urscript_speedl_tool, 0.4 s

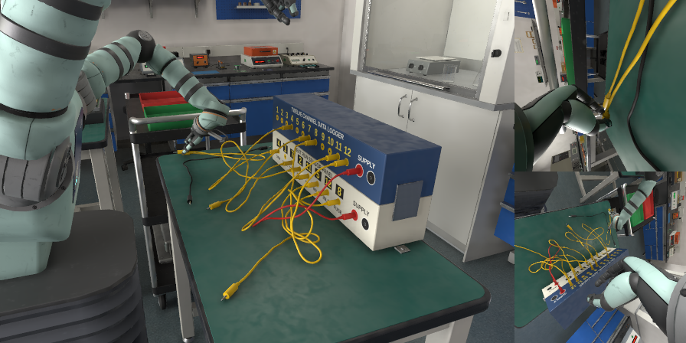R 54 6 695, 56 80 -21, -31 43 85, 9, tips 13 24 104, 13 54 105, 5 37 63. L -246 430 1188, -63 76 -13, 17 -2 -99, 0, tips 13 -31 104, 13 -51 105, 6 -37 54. Base. Camera 458, 0 39 92, 100 1 0

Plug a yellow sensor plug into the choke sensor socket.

speedl(in_tool([0.001, 0.000, -0.001, 0.00, 0.00, 0.00]), a=5) # right
rq_move(227) # right
set_thumb([0.000, 0.000, 0.000]) # right
set_index([0.000, 0.000, 0.000]) # right
set_middle([0.000, 0.000, 0.000]) # right
speedl(in_tool([-0.050, 0.053, -0.078, -0.22, 0.00, -0.31]), a=5) # left
rq_move(255) # left
set_thumb([0.001, -0.003, -0.003]) # left
set_index([0.001, 0.002, -0.002]) # left
set_middle([0.000, 0.000, 0.000]) # left
set_base([0.000, 0.000, 0.000])
